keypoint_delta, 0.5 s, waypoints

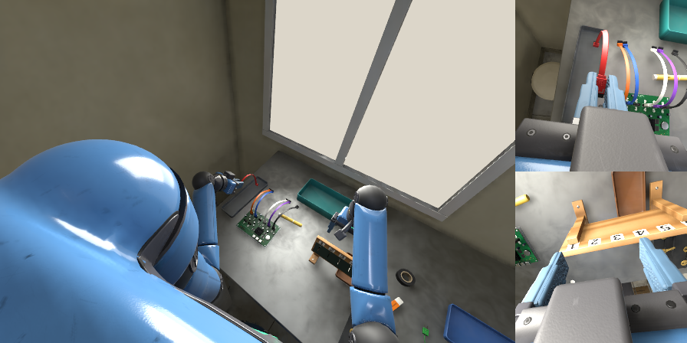R 296 688 326, 0 100 0, 76 0 -65, 94. L -83 727 594, 47 70 54, 76 0 -65, 13. Base. Camera 920, 0 74 68, 100 0 0

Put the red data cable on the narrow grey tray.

R500500500 L480511513495501503502501497 B500500500
